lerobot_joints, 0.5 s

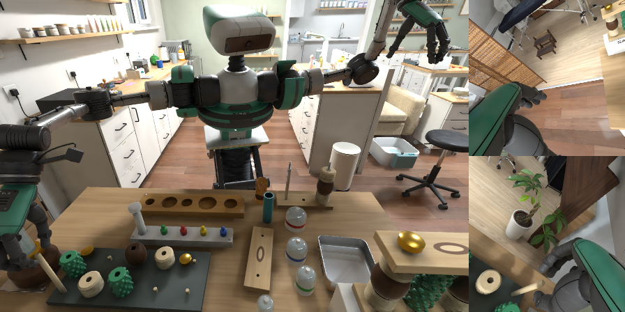R joints 103 71 -88 76 79 -61 18, 603 -497 151, 1 -1 -100, 98 -19 1, 27, tips 15 26 124, 24 68 126, 6 68 125, -10 40 66, -21 40 59. L joints 160 84 -92 102 88 -116 30, 343 447 431, 0 0 -100, -95 -30 0, 96, tips 15 12 123, 21 -106 124, 4 -106 125, -13 -107 122, -28 -104 102. Torso joints 237. Base. Camera 949 -157 530, -85 13 -51, 17 99 -2
{"right_j1.pos": 102.8, "right_j2.pos": 71.3, "right_j3.pos": -88.3, "right_j4.pos": 76.2, "right_j5.pos": 78.7, "right_j6.pos": -61.1, "right_j7.pos": 18.3, "right_grip.pos": 28, "right_thumb_x.pos": 15.0, "right_thumb_y.pos": 26.0, "right_thumb_z.pos": 124.4, "right_index_x.pos": 23.9, "right_index_y.pos": 67.8, "right_index_z.pos": 125.5, "right_middle_x.pos": 6.5, "right_middle_y.pos": 68.4, "right_middle_z.pos": 125.3, "right_ring_x.pos": -10.1, "right_ring_y.pos": 40.4, "right_ring_z.pos": 65.8, "right_little_x.pos": -21.2, "right_little_y.pos": 39.5, "right_little_z.pos": 59.1, "left_j1.pos": 160.0, "left_j2.pos": 83.6, "left_j3.pos": -92.4, "left_j4.pos": 102.5, "left_j5.pos": 87.6, "left_j6.pos": -116.1, "left_j7.pos": 29.8, "left_grip.pos": 100, "left_thumb_x.pos": 15.1, "left_thumb_y.pos": 12.0, "left_thumb_z.pos": 123.1, "left_index_x.pos": 21.1, "left_index_y.pos": -105.7, "left_index_z.pos": 124.2, "left_middle_x.pos": 4.0, "left_middle_y.pos": -106.2, "left_middle_z.pos": 125.3, "left_ring_x.pos": -12.5, "left_ring_y.pos": -106.9, "left_ring_z.pos": 121.5, "left_little_x.pos": -28.1, "left_little_y.pos": -104.4, "left_little_z.pos": 102.2, "t1.pos": 237.4, "forward.pos": 0.0, "left.pos": 0.0, "turn_left.pos": 0.0}

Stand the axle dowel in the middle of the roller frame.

{"right_j1.pos": 101.2, "right_j2.pos": 71.6, "right_j3.pos": -88.6, "right_j4.pos": 76.5, "right_j5.pos": 78.3, "right_j6.pos": -59.1, "right_j7.pos": 18.9, "right_grip.pos": 22, "right_thumb_x.pos": 14.9, "right_thumb_y.pos": 29.0, "right_thumb_z.pos": 123.8, "right_index_x.pos": 23.4, "right_index_y.pos": 65.0, "right_index_z.pos": 125.1, "right_middle_x.pos": 6.5, "right_middle_y.pos": 66.4, "right_middle_z.pos": 125.3, "right_ring_x.pos": -10.0, "right_ring_y.pos": 40.4, "right_ring_z.pos": 66.8, "right_little_x.pos": -21.2, "right_little_y.pos": 39.5, "right_little_z.pos": 60.1, "left_j1.pos": 160.0, "left_j2.pos": 83.6, "left_j3.pos": -92.4, "left_j4.pos": 102.5, "left_j5.pos": 87.6, "left_j6.pos": -116.1, "left_j7.pos": 29.8, "left_grip.pos": 100, "left_thumb_x.pos": 15.1, "left_thumb_y.pos": 12.0, "left_thumb_z.pos": 123.1, "left_index_x.pos": 21.1, "left_index_y.pos": -105.7, "left_index_z.pos": 124.2, "left_middle_x.pos": 4.0, "left_middle_y.pos": -106.2, "left_middle_z.pos": 125.3, "left_ring_x.pos": -12.5, "left_ring_y.pos": -106.9, "left_ring_z.pos": 121.5, "left_little_x.pos": -28.1, "left_little_y.pos": -104.4, "left_little_z.pos": 102.2, "t1.pos": 237.4, "forward.pos": 0.1, "left.pos": 0.1, "turn_left.pos": 0.0}
